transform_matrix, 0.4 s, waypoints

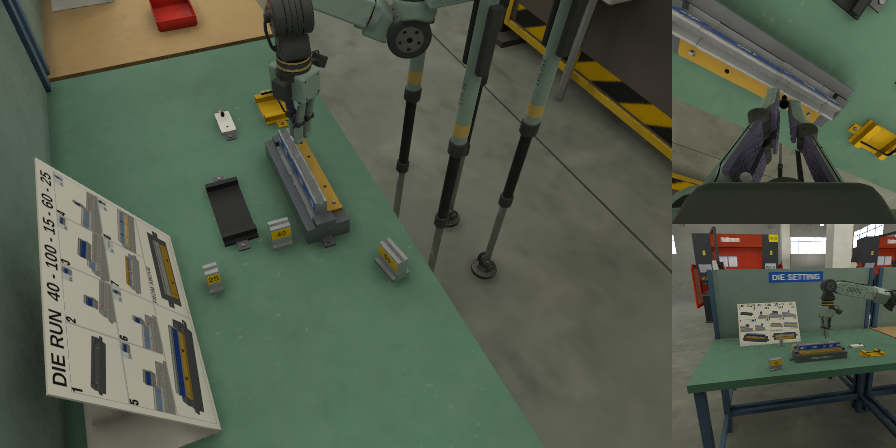R 604 267 141, 0 -1 -100, 50 -87 0, 9. Base. Camera 845 1095 824, -24 -62 -75, -93 37 0
matrix: 0.866 0.501 -0.001 0.604 0.501 -0.866 -0.005 0.267 -0.004 0.004 -1.000 0.141; gripper: 0.009
base: 0.000 0.000 0.000

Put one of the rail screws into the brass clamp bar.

matrix: 0.866 0.501 0.001 0.575 0.501 -0.866 0.000 0.344 0.000 0.000 -1.000 0.118; gripper: 0.000
